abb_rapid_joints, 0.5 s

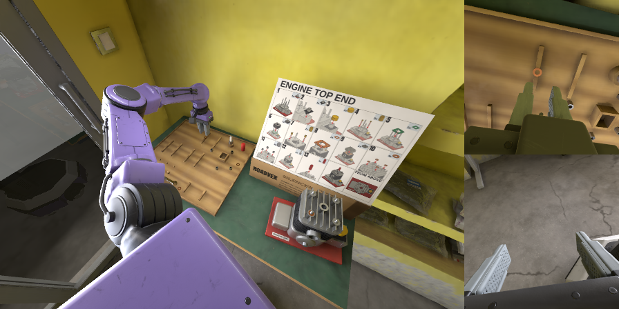R joints 16 27 53 51 -59 -52 37, -100 -287 486, -82 0 -57, 0 100 0, 94. L joints 131 75 19 69 -45 -79 25, 441 635 894, -1 -2 -100, 34 -94 1, 25. Torso joints 777. Base. Head 48 50. Camera 103 57 1489, 43 47 -77, 74 -68 0
T_ROB_R: MoveAbsJ [16.4,26.6,52.6,51.3,-58.8,-51.8,36.6], vmax, fine, tool0;
T_ROB_R: g_MoveTo 94.0;
T_ROB_L: MoveAbsJ [131.3,74.8,19.2,69.3,-45.0,-79.1,25.5], vmax, fine, tool0;
T_ROB_L: g_MoveTo 25.2;
Set_torso [777.0];
Set_base [0.0,0.0,0.0];
Set_head [47.5,50.0];

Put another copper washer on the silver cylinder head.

T_ROB_R: MoveAbsJ [16.4,26.7,52.6,51.3,-58.9,-51.8,36.6], vmax, fine, tool0;
T_ROB_L: MoveAbsJ [121.6,70.7,21.2,63.2,-40.4,-73.0,18.8], vmax, fine, tool0;
Set_base [0.0,-0.1,0.0];
